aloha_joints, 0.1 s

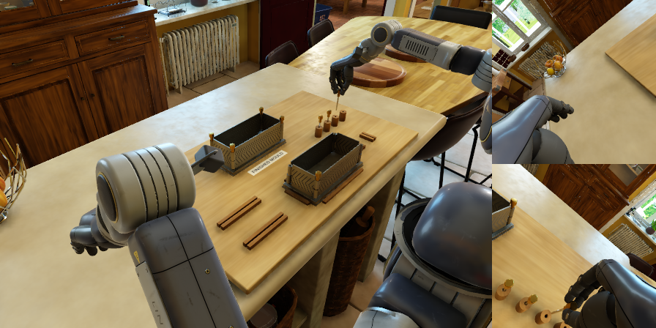R joints 68 90 -83 62 90 -59 -5, 588 -501 155, 0 0 -100, 100 -4 0, 7, tips 15 34 125, 21 56 126, 4 56 125, -13 49 121, -27 52 109. L joints 86 84 -52 104 84 -93 14, 419 402 269, 0 0 -100, -100 0 0, 96, tips 15 12 123, 21 -106 124, 4 -106 125, -13 -107 122, -28 -104 102. Torso joints 612. Base. Camera 81 538 677, 54 -60 -60, -75 -66 -1
[1.501, 1.474, -0.900, 1.818, 1.459, -1.621, 0.240, 1.00, 0.015, 0.012, 0.123, 0.021, -0.106, 0.124, 0.004, -0.106, 0.125, -0.013, -0.107, 0.122, -0.028, -0.104, 0.102, 1.190, 1.573, -1.453, 1.078, 1.565, -1.031, -0.083, 0.07, 0.015, 0.034, 0.125, 0.021, 0.056, 0.126, 0.004, 0.056, 0.125, -0.013, 0.049, 0.121, -0.027, 0.052, 0.109, 0.612, 0.000, 0.000, 0.000]

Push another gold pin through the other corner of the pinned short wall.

[1.502, 1.470, -0.902, 1.820, 1.456, -1.619, 0.238, 1.00, 0.015, 0.012, 0.123, 0.021, -0.106, 0.124, 0.004, -0.106, 0.125, -0.013, -0.107, 0.122, -0.028, -0.104, 0.102, 1.195, 1.654, -1.435, 1.140, 1.592, -1.084, -0.005, 0.00, 0.017, 0.041, 0.123, 0.021, 0.050, 0.124, 0.004, 0.054, 0.125, -0.013, 0.049, 0.121, -0.027, 0.051, 0.109, 0.614, 0.000, 0.000, 0.000]
